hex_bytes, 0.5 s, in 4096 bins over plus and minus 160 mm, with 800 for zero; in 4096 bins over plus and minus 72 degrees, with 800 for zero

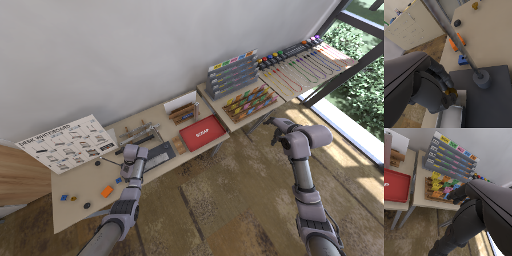R 399 599 277, 0 100 0, 0 0 100, 96, tips 15 -12 123, 26 105 124, 5 106 125, -16 106 122, -40 102 103. L -409 901 127, 0 100 0, 47 0 88, 12, tips 16 -35 123, 22 -61 124, 5 -64 125, -11 -40 63, -27 -37 57. Base. Head 0 63. Camera 950, 0 89 45, 100 0 0

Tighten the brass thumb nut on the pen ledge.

8008008008008008000008008008008008008008008008008008008008008008008018067FC7F9805E79FFF7FE84381B8077F380D8007EE8077FE7F17C77FF7F27D6800800800800800
